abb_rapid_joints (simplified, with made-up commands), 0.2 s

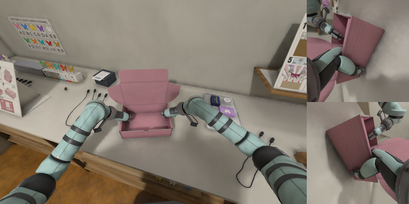R joints 42 40 -34 94 85 -63 -44, 555 -119 850, 47 4 -88, 1 100 5, 4, tips 12 28 104, 20 44 106, 4 45 104. L joints 37 25 -20 96 75 -86 -42, 552 117 844, 49 7 -87, 0 100 8, 5, tips 12 -31 104, 18 -48 105, 4 -48 104. Torso joints 240. Base. Camera 149 -8 1368, 71 -6 -70, -7 -100 1
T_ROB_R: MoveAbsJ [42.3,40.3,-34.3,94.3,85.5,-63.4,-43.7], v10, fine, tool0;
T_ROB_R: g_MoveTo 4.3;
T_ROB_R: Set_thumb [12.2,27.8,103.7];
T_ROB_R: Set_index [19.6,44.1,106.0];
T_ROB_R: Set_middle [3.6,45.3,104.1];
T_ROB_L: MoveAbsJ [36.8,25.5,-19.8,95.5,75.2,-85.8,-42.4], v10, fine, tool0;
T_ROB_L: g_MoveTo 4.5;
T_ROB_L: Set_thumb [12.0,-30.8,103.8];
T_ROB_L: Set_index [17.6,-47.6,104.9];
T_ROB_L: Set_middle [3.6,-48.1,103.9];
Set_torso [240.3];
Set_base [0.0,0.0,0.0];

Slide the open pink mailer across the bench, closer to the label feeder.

T_ROB_R: MoveAbsJ [42.4,40.3,-34.4,94.1,85.8,-63.5,-44.0], v10, fine, tool0;
T_ROB_R: g_MoveTo 0.0;
T_ROB_R: Set_thumb [12.4,44.9,97.8];
T_ROB_R: Set_index [16.4,29.3,99.7];
T_ROB_R: Set_middle [4.0,40.9,102.5];
T_ROB_L: MoveAbsJ [36.8,25.5,-19.9,95.4,75.1,-85.7,-42.6], v10, fine, tool0;
T_ROB_L: g_MoveTo 0.4;
T_ROB_L: Set_thumb [13.0,-46.3,97.8];
T_ROB_L: Set_index [16.8,-34.8,99.7];
T_ROB_L: Set_middle [3.8,-45.3,102.4];
Set_base [0.1,-0.1,0.0];
